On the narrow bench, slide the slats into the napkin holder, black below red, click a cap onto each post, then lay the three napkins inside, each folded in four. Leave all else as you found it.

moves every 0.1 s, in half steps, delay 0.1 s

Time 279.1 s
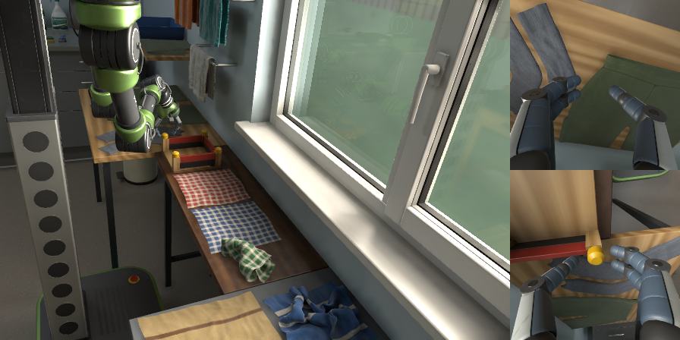C528 R422676646486597518409495458046t500468645i512531646m488532646e417636544 L349659714500600499447500585045t500532646i512470647m488470647e369644624

R545456454496500495500 L611508419498536501500
R557474442495500494500 L612508416498536501500
R562484436492500493500 L613508415497538500500
R565490436492500493500 L612508413499538498500
R565494433492500493500 L611508411499540498500
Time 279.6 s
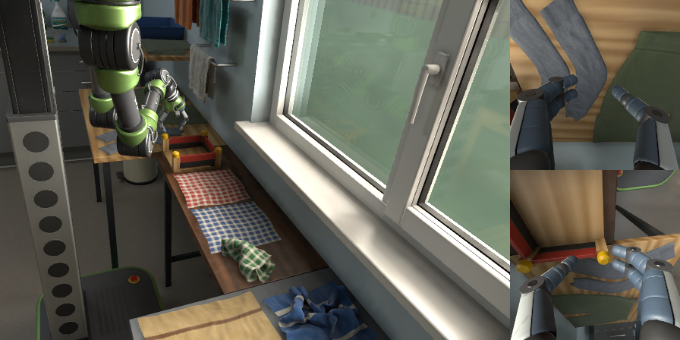C528 R431667638489598516409497458049t500466645i512533646m488533646e420638540 L371661699498600499468500595050t500534646i512467647m488467647e373648608

R565494433494500492500 L608508411499540498500
R565494433494500492500 L608506411499540498500
R564494432492500493500 L607504409497542500500
R563496430494500495500 L607504407497542500500
R560500430494500495500 L606502405499544498500
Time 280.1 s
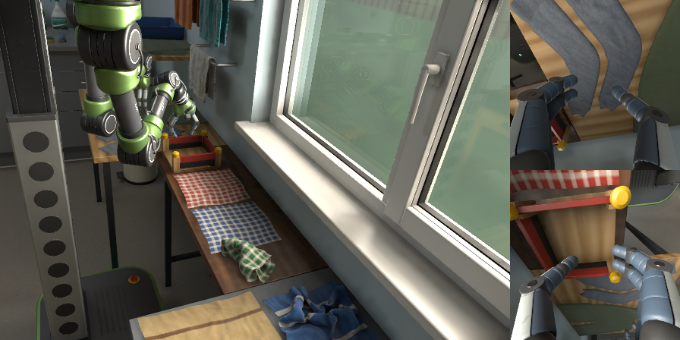C528 R444666626494599511409499458049t500466645i512533646m488533646e423642532 L393663683498600499495500600050t500534646i512467647m488467647e371648593

R559500428494500495500 L605502403498544497500
R557502427 L602502403498546497500
R555504423495500496500 L601502401498546497500
R552508423495500496500 L601502401499548498500
R551510422 L600502400499548498500
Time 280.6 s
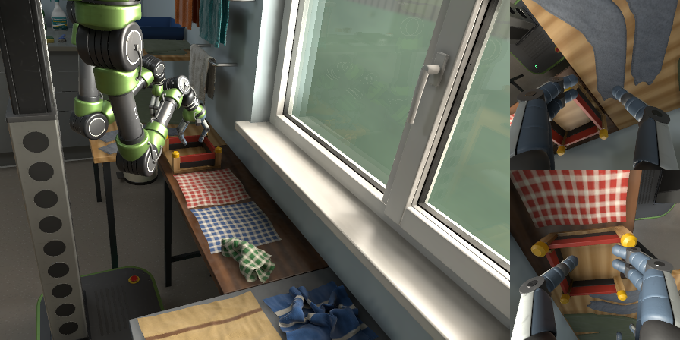C528 R456666612496600507409500458049t500466645i512533646m488533646e425645523 L414663665498600499525501597050t500534646i512467647m488467647e364647587

R551510422496500498500 L600500400499548498500
R550510420496500498500 L599500398498546497500
R548510421496500498500 L599500395498546497500
R548510421495500496500 L598502394498546497500
R548510421 L595502393498546497500
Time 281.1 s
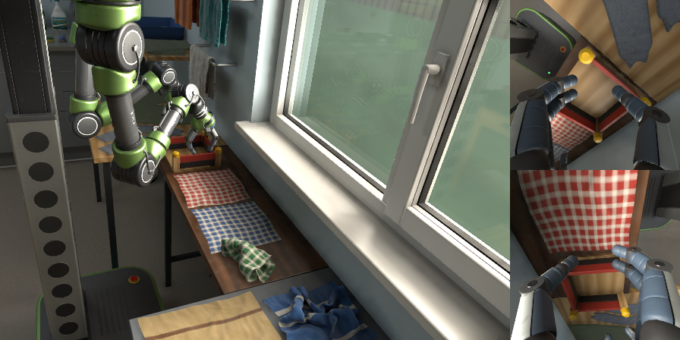C528 R467669597498600504409500458049t500466645i512533646m488533646e425647513 L433664645498600500555501584050t500534646i512467647m488467647e360647590

R548512421495500496500 L594504392498546497500
R548516421 L591504391499544498500
R547520422496500498500 L591504389499544498500
R545528424 L589504388499542498500
R542536426496500498500 L587508389500540497500
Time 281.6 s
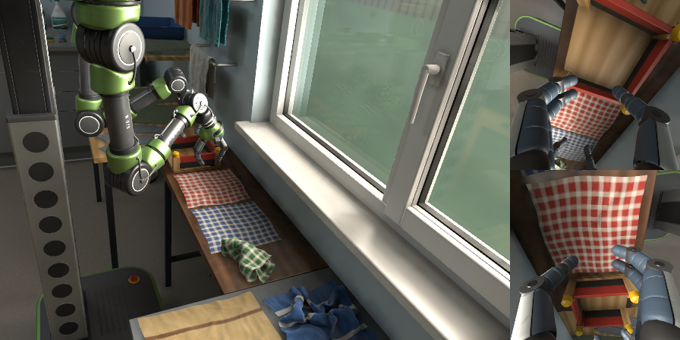C528 R476671582499600502409500458049t500466645i512533646m488533646e422648503 L452665625498600500578501563050t500534646i512467647m488467647e364648596

R537546430 L580526397500536497500
R532556436 L571550409500530497500
R528564444 L553584435499520498500
R522572453 L533610460
R513576468 L517620482
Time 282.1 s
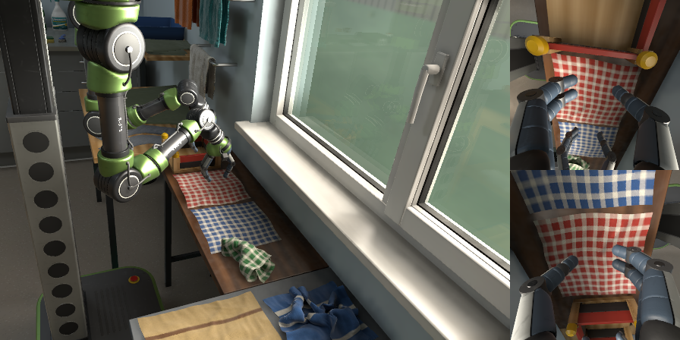C528 R484680569500600500409500458049t500466645i512533646m488533646e418648496 L468671606499600501590500543050t500534646i512467647m488467647e372648598

R507574480 L507618492
R502562489 L502600499
R501548494 L499578498
R499530498 L497548500
hold
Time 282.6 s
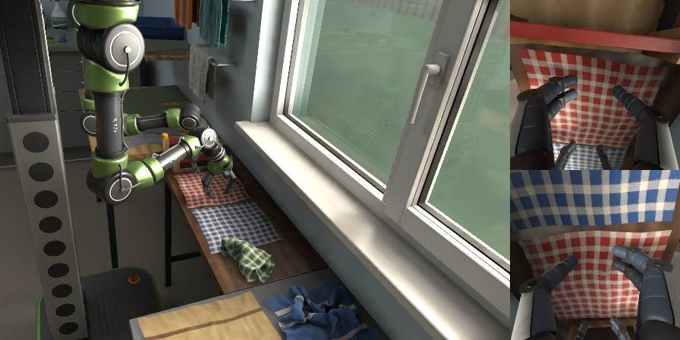C528 R486694564500600500409500458049t500466645i512533646m488533646e414648492 L470693603499600500591501542050t500534646i512467647m488467647e369648598

hold
L500500500
hold
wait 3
L498500501
hold
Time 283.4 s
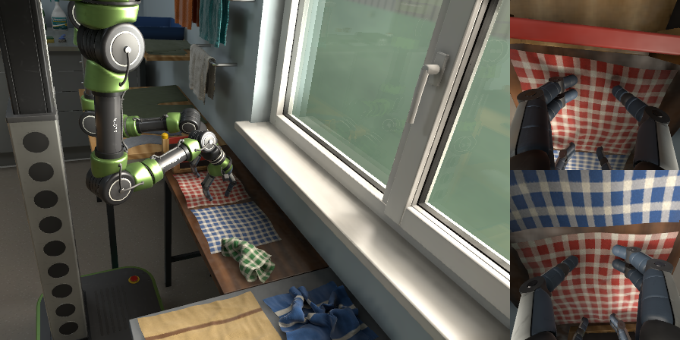C528 R486696564500600500409500458049t500466645i512533646m488533646e414648492 L470696604500600500591500542050t500534646i512467647m488467647e368648598

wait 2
R500500500
R501504502 L497504500
R504510502 L500508500
R504514502 L500514500
R501514502 L500514500
R500514500 L497514500
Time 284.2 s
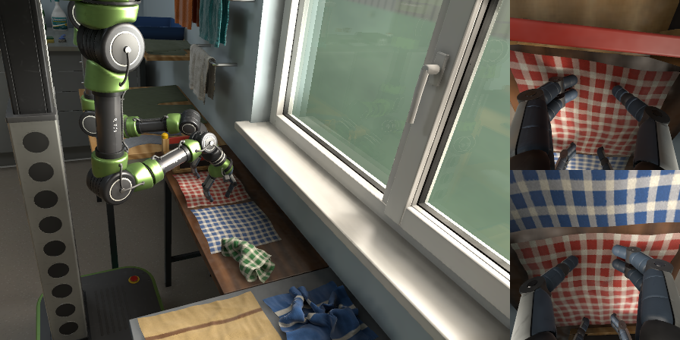C528 R487698565500600500409500458049t500466645i512533646m488533646e415648492 L470697604499600500591500542050t500534646i512467647m488467647e368648598

L497510500
Ri500500501m500500501
R500508500t500499501 L499508498
hold
hold
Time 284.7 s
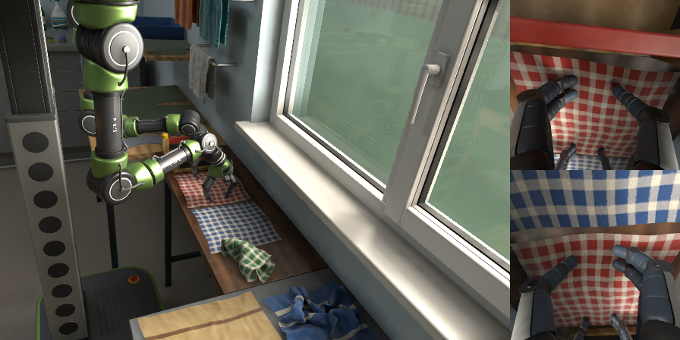C528 R487698565500600500409500458049t500467645i512533646m488533646e415648493 L470698604500600500591500542050t500534646i512467646m488467646e369648598

R497508500
Rt500498500i500500501 Li500500501m500500501
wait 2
Rt500505500i500495500m500495500 L498506501t500495500i500505500m500505500
R500506500
R500504500 L498504501t500495500
Rt500505500i500495500m500495500 Lt500495500i500505500m500505500
Rt500505500i500495500m500495500 L497504500t500495500i500505500m500505500
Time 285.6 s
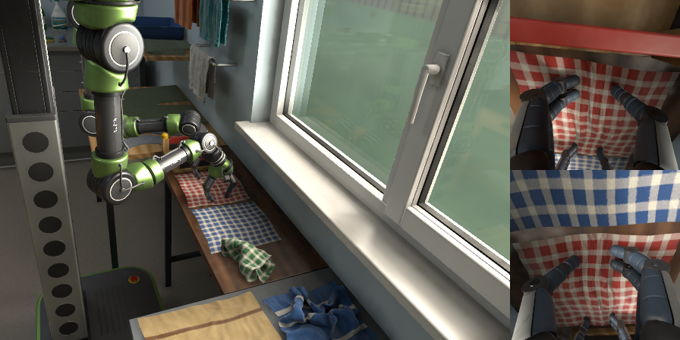C528 R487698565500600500409500458042t500470645i512529646m488529646e415648493 L470698604500600500591500542044t500532646i512471646m488471646e369648598

Rt500505500m500495500 Lt500495500m500505500
Rt500505500i500495500m500495500 Lt500494500i500504500m500505500
Rt500505500i500496500m500495500 Li500504500m500505500
Rt500505500i500496500m500496500 Lt500494499i500504500
Rt500505500i500496500m500496500 Lt500494499i500504500m500504500
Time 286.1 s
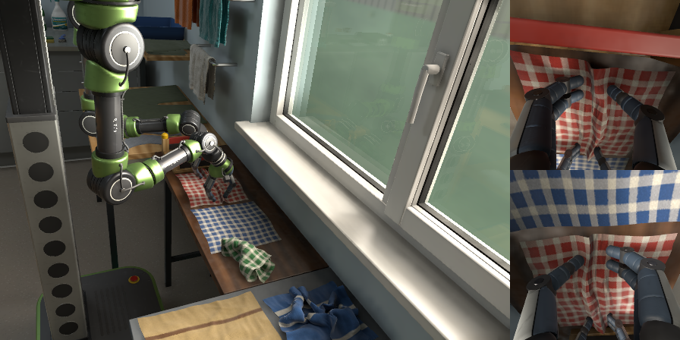C528 R487698565500600500409500458030t500476645i512523646m488523646e415648493 L470698604500600500591500542032t500526646i512476646m488477646e368648598

Rt500505500i500496500m500496500 L497506500t500495500i500504500m500504500
Rt500505500i500496500m500496500 Lt500496500i500504500m500504500
R498506497t500504500i500496500m500496500 Lt500496500i500504500m500504500
Rt500504500i500496500m500496500 L497504500t500496500i500504500m500504500
Rt500504500i500496500m500496500 Lt500496500i500504500m500504500
